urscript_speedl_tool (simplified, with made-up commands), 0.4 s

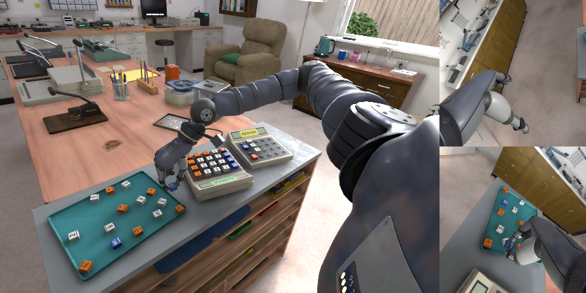R -107 458 494, -1 100 0, -84 0 -55, 7, tips 15 32 124, 15 62 125, 7 45 63, -10 42 57, -22 42 51. L -258 240 -26, 0 100 0, 98 0 -19, 96, tips 15 12 123, 21 -106 124, 4 -106 125, -13 -107 122, -28 -104 102. Base. Camera 534, 3 55 84, 100 -6 0

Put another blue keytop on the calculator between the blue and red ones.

right: speedl(in_tool([-0.040, -0.219, 0.000, 0.00, 0.00, 0.11]), a=5)
right: rq_move(255)
right: set_thumb([0.000, 0.000, 0.000])
right: set_index([0.000, 0.000, 0.000])
right: set_middle([0.000, 0.000, 0.000])
right: set_ring([0.000, 0.000, 0.000])
right: set_little([0.000, 0.000, 0.000])
left: speedl(in_tool([0.000, 0.000, 0.000, 0.00, 0.00, 0.00]), a=5)
left: rq_move(0)
left: set_thumb([0.000, 0.000, 0.000])
left: set_index([0.000, 0.000, 0.000])
left: set_middle([0.000, 0.000, 0.000])
left: set_ring([0.000, 0.000, 0.000])
left: set_little([0.000, 0.000, 0.000])
set_base([0.000, 0.000, 0.000])
